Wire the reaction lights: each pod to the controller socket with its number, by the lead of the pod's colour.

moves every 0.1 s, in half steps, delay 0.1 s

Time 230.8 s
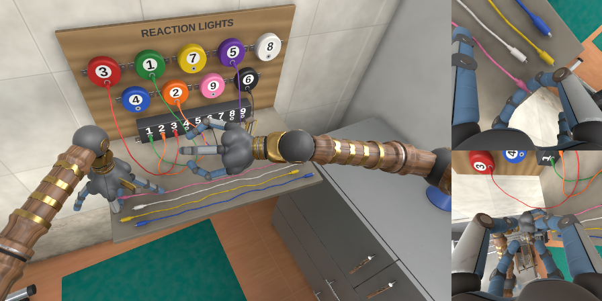C550 R482644373409535522507566425055t500463679i537500679m500537679r463500679e646636357 L422696363500600500526500403007t500512663i629500671m500486663r372500670e399630260

L538434529498524492500i499500500r509500505
L549440536497530488500
L554440540499532487500i498500501
L555442542501534486500i494500503r502500501e520462572
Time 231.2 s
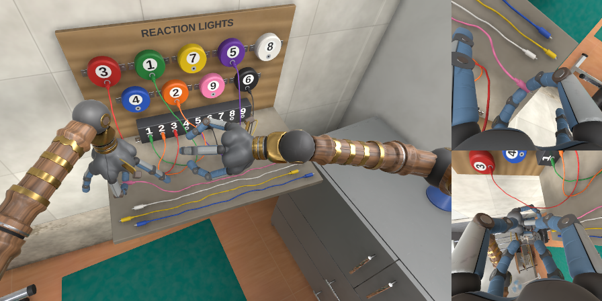C550 R482644373409535522507566425055t500463679i537500679m500537679r463500679e646636356 L430681369506600498510498401007t500512663i628500671m500486663r381500676e400623268

L554442540501534486500e521458571
L549446536502530487500e524464567
L543454530503524489500i495500502r501500500e525474557
L527472519502516492500i495500502e519478544
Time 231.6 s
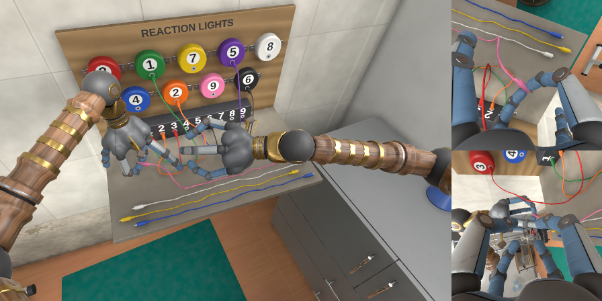C550 R482644373409535522507566425055t500463679i537500679m500537679r463500679e646636356 L442669377514599496487498401007t500512663i623500674m500486663r383500677e403615280

L512488509i495500502r501500500e515488529
L501496502501502497500
hold
L498502497
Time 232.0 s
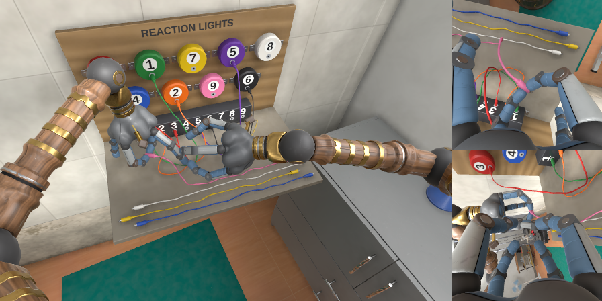C550 R482644373409535522507566425055t500463679i537500679m500537679r463500679e646636357 L447664381518598495477500403007t500512663i617500676m500486663r384500677e404613284

hold
hold
hold
hold
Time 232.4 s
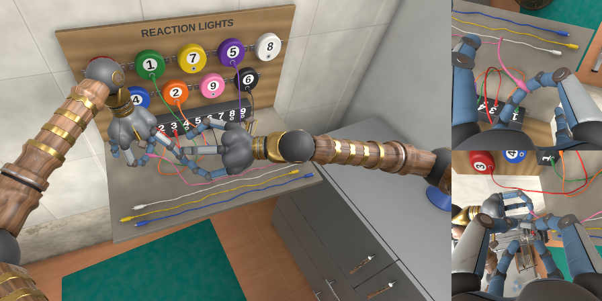C550 R482644373409535522507566425055t500463679i537500679m500537679r463500679e646636356 L447664381519598495477500403007t500512663i617500676m500486663r384500677e404614284

hold
R482508501500498500500
R464514505t500503500i498500500m500497500r502500500
R440524512500498500500t500509500i492500500m500492500r508500500
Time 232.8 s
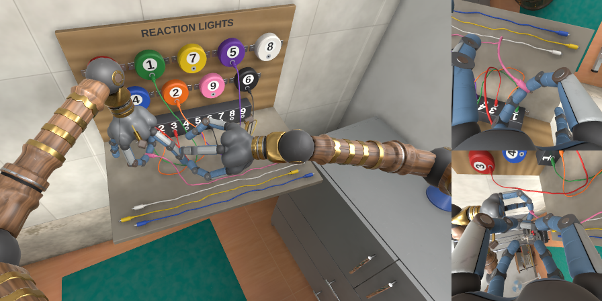C550 R482644373409534522507566425055t500463679i537500679m500537679r463500679e645636357 L447664381519598495477500403007t500512663i617500676m500486663r384500677e404614284

R423530516501496502500t500513500i488500500m500488500r511500500
R420534518503496501500t500508500i492500500m500492500r508500500
R428536515502496499500t500504498i494500498m500494498r506500498
R448536510t500503500i498500500m500498500r502500500
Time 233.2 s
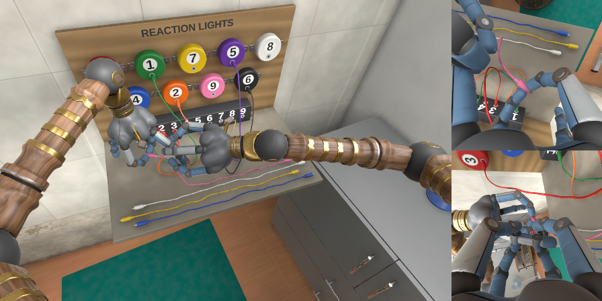C550 R466651377408534519509566426034t500474679i527500679m500528679r472500679e632636361 L447664381519598495477500403007t500512663i617500676m500486663r384500677e404614284

R465536504t500501500i499500500m500498500r501500500
R478532502t500504499i495500498m500495498r505500498
R484528500t500501500i498500500m500498500r501500500
R491520501t500501500i499500500m500499500r501500500
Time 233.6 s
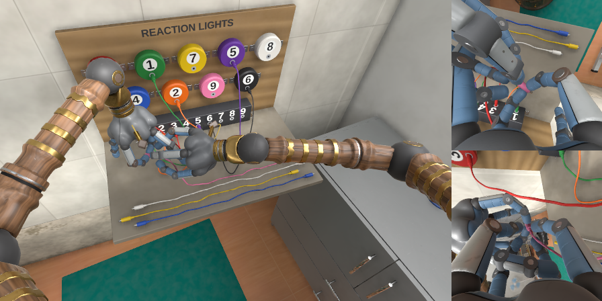C550 R458657379408535518510566426029t500476679i525500679m500525679r474500678e623638362 L447664381519598495477500403007t500512663i617500676m500486663r384500677e404614284

R493510497t500503498i496500498m500496498r504500498
R498504497t500499500i501500500m500501500r499500500
Ri501500501m500501501r500500501
Ri502500502m500502502
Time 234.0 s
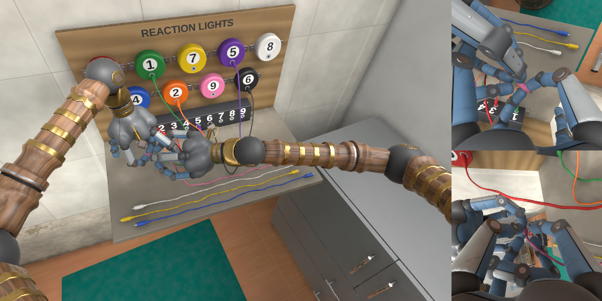C550 R456661380408534518510566426024t500478678i522500677m500522677r477500677e622639361 L447664381519598495477500403007t500512663i617500676m500486663r384500677e404614284

R498502497t500501501i500500501m500500501
R496502498t500504500i496500500m500496500r504500500
Rt500504500i495500500m500495500r504500500
Rt500505500i495500500m500495500r504500500
Rt500504500i495500500m500495500r505500500
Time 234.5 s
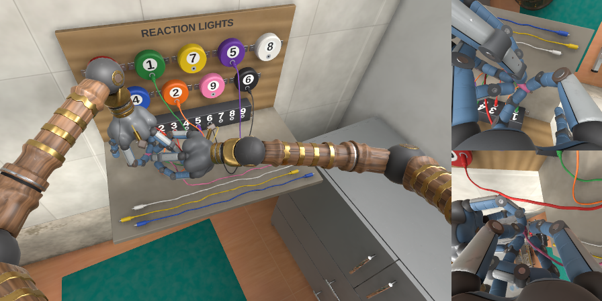C550 R456661380408534518510566426020t500481679i520500679m500520679r479500679e622639361 L447664381519598495477500403007t500512663i617500676m500486663r384500677e404614284

Rt500504500i495500500m500495500r505500500
Rt500505500i495500500m500495500r505500500
Ri495500500m500494500r505500500
Rt500505500i494500500m500494500r505500500
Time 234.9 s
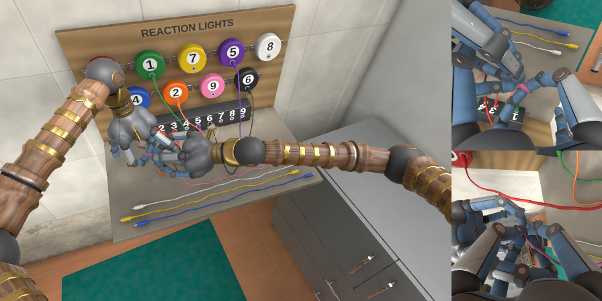C550 R456661380408534518510566426009t500486679i515500679m500515679r485500679e622639361 L447664381519598495477500403007t500512663i617500676m500486663r384500677e404614284

Rt500505500i494500500m500494500r505500500
Rt500500499i493500499m500493499r501500500
Rt500504498i494500497m500493497r505500497
Rt500508496i489500493m500488493r511500494
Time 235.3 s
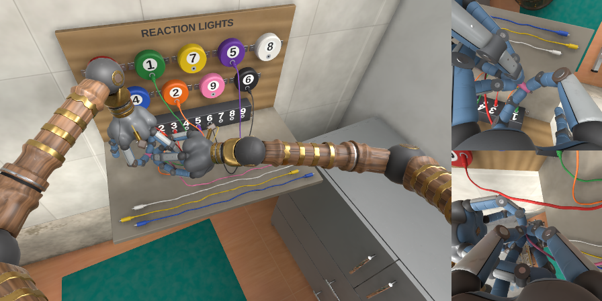C550 R456661380408534518510566426004t500487680i511500681m500511681r487500680e622639361 L447664381519598495477500403007t500512663i617500676m500486663r384500677e404614284

Rt500510495i487500492m500487492r514500493
Rt500508496i490500494m500489493r511500494
hold
R496502498
Rm500489494
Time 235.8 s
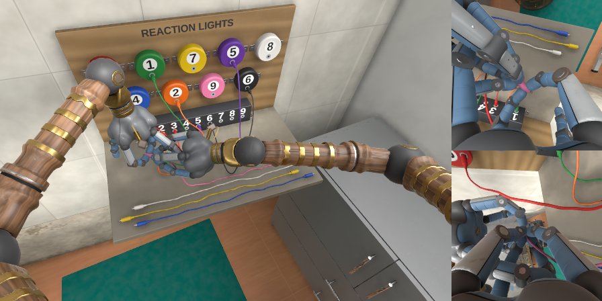C550 R456661380408534518510566426001t500489679i510500679m500510680r488501679e622639361 L447664381519598495477500403007t500512663i617500676m500486663r384500677e404614284

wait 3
Lt500493494
Lt500496496i507500497m500508494r492500496
Lt500503499i520500489m500500498r483500491
Lt500507500i522500486m500495500r478500487
Lt500507500i520500486m500494500r481500487
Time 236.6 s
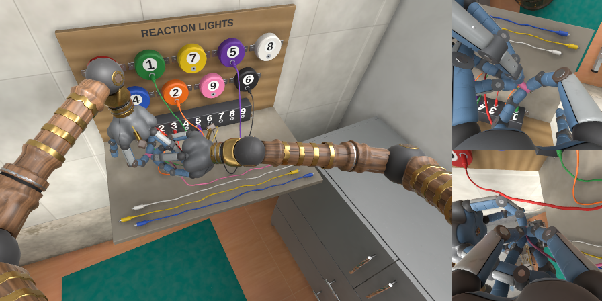C550 R456661380408534518510566426001t500489679i510500679m500510680r488501679e622639361 L447664381519598495477500403008t500514663i625500673m500486662r377500673e404614284

Li513500490r486500489
Lt500501501i506500495r491500493
Rt500508496i489500494m500487493r512499494 L493496500
Rt500509495i488500493m500486492r513499493 L482490501i506500494
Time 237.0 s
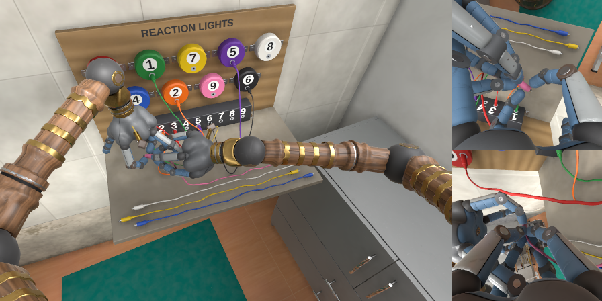C550 R456661380408535518510566426001t500489679i510500679m500510680r488501679e622639361 L447664381518598495477500403021t500520663i639500663m500481662r356500659e404614284

Rt500508496i489500494m500487493r512499494 L465474504i508500493
Rt500507496i490499494m500489493r510499494 L450460506t500500499i506500495
R498500497 L443442506e492434518
R501500497 L443432502499496503500i504500497e487414513
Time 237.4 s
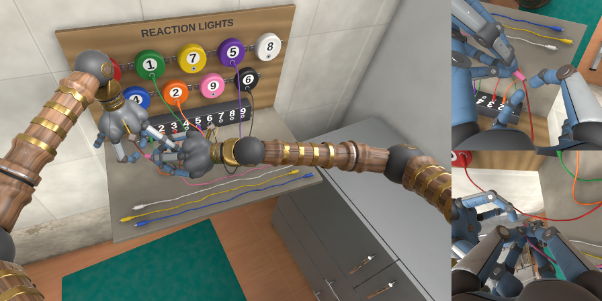C550 R456661380408535518510566426001t500489679i510500679m500510680r488501679e622639361 L442660383519598495477500403020t500520663i642500662m500480662r354500658e403610284

R515502502499506498500e530512487 L442440481500488507500i502500498e483434494
R535506507497512495500e542520480 L447462455501482509500e473448470
R559510516497518490500e558526472 L452482431500476512500e463452445
R580516525496526489500e569530464 L453494416499470514500i503500497e463468434
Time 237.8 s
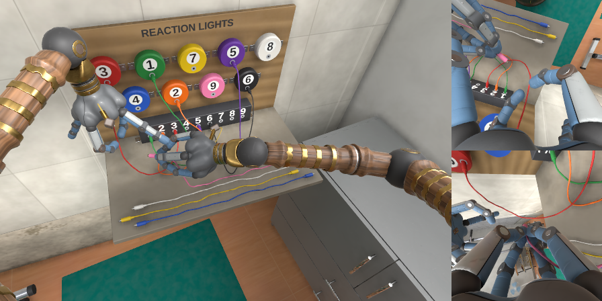C550 R458662381409536521509566425001t500490679i510500679m500511680r488501679e625642359 L429647381516599496483499402020t500520662i645500659m500480662r354500658e397596279

R591518527496530489500t500508496i488500494m500487493r512499494e571536455 L452500412500468516500i503500497e468488431
R594518528496532489500t500509495i487500493m500485492r514499493e568538450 L454502415502468515500e476494435
R595520530497534490500i486499492e564538443 L465502433502474511500e483492452
R595520530498534492500r514499492e561538438 L476502452500484507500
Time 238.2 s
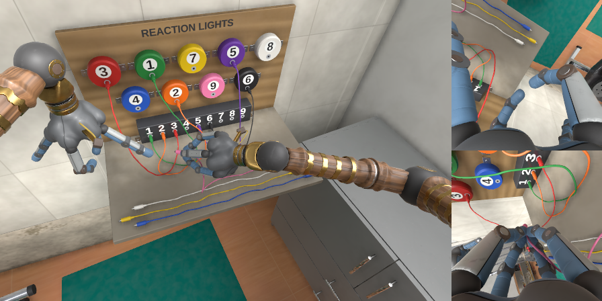C550 R477665387417543536499563422001t500490679i509501679m500511680r488501679e636651350 L419645364504600500506499400020t500520662i644500660m500480662r354500658e388593260

R595522530499534494500t500510495e556540434 L486502473499492503500i504500496
R596522532501536495500e552542432
R596520532503536498500e549542426
R595520530504536500500e546540421
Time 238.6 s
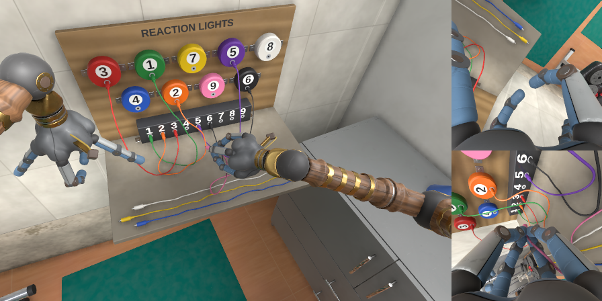C550 R499669394431547555482562424001t500490679i510500680m500510680r488501679e645660336 L414645355500600501517501401020t500520662i643500660m500480662r354500658e386593253

R595520530505534501500e543538416 L498502497
R595522530508534502500e541536413
R596522529509534504500e538534412
R594522528510532506500e534528412
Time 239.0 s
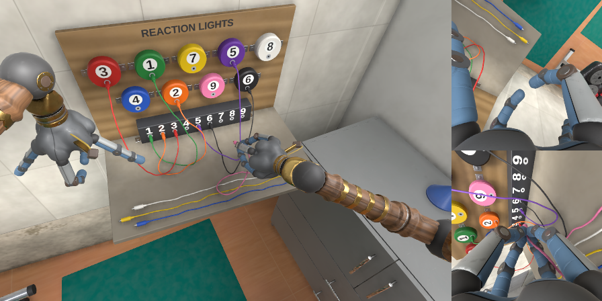C550 R523673403449544574460564435001t500490679i510501680m500510680r488501679e652669319 L414645355500600500517500401020t500520662i643500660m500480662r354500658e386593253

R585522533511530507500
R571524541511526507500
R537528555508518505500
R505530567505510501500t500507496i490499494m500488493r510499494e477512500
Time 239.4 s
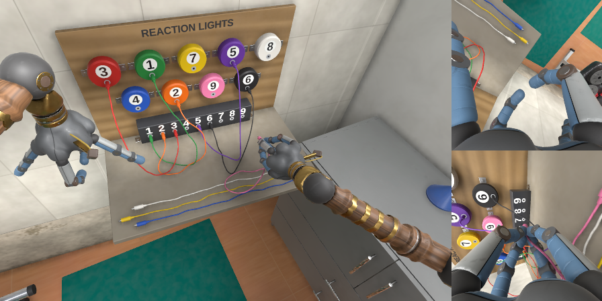C550 R543678411464535587444566450001t500490679i510501680m500510680r489501679e656675303 L414645355500600500517500401020t500520662i643500660m500480662r354500658e386593253

R482530576t500508496i489499494m500487493r512499494
R471530580t500509495i487499493m500486492r513499493
R464530577i486499492m500485491r514499492
R463530571t500510494
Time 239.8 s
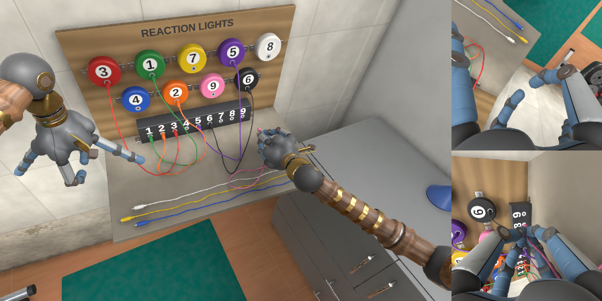C550 R541684428468533589441567454001t500490680i510501680m500511680r488501680e648677309 L414645355500600500517500401020t500520662i643500660m500480662r354500658e386593254

R460526561
R458524551
R462518541
R468512533
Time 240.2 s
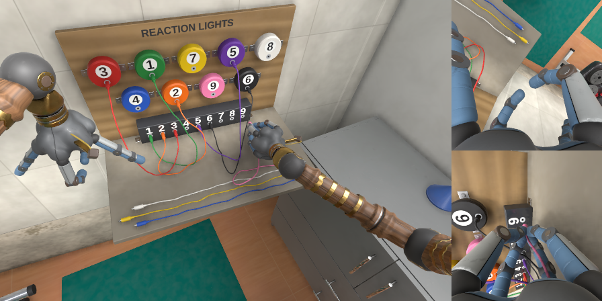C550 R534691443468533589441567454001t500490679i510500680m500510680r489501680e639675319 L414645355500600500517500401020t500520662i643500660m500480662r354500658e386593253

R480504521
R490500511
R495500503t500509495i488500493m500486492r512499493
Rt500507496i490500494m500488494r511499494
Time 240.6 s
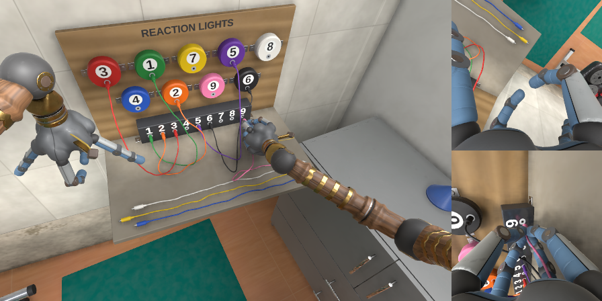C550 R530692448468533589441567454001t500490679i510500680m500510680r489501680e634673324 L414645355500600500517500401020t500520662i643500660m500480662r354500658e386593253

hold
hold
R498498501
R497498507500502500500
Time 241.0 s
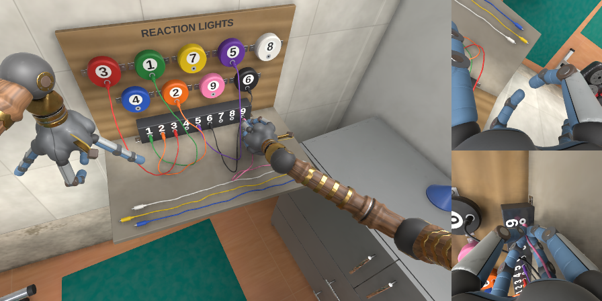C550 R529692448468533589441567454001t500489679i510500680m500510680r488501680e634673324 L414645355500600500517500401020t500520662i643500660m500480662r354500658e386593253

R496498509
R497498511
R496500509
R495500508
